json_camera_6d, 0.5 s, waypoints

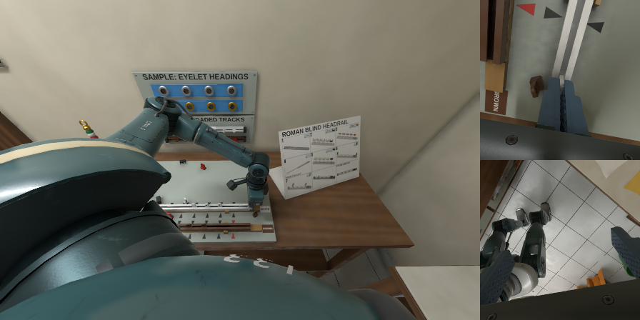R 405 167 2, 0 74 68, 77 43 -47, 110. L 45 169 624, -7 74 67, -2 -68 74, 3. Base. Head 40 43. Camera 614, 0 -73 -68
{"right": {"position": [0.405, 0.167, 0.002], "rotation": [0.642, -0.520, 0.563, 0.767, 0.434, -0.473], "gripper": 0.110}, "left": {"position": [0.045, 0.169, 0.624], "rotation": [-0.998, -0.038, -0.059, -0.018, -0.676, 0.737], "gripper": 0.003}, "base": [0.000, 0.000, 0.000], "head": [0.697, 0.749]}

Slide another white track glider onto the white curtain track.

{"right": {"position": [0.405, 0.166, 0.002], "rotation": [0.642, -0.520, 0.563, 0.767, 0.434, -0.474], "gripper": 0.110}, "left": {"position": [0.029, 0.169, 0.623], "rotation": [-0.998, -0.028, -0.050, -0.017, -0.682, 0.731], "gripper": 0.000}, "base": [0.000, 0.000, 0.000], "head": [0.695, 0.748]}
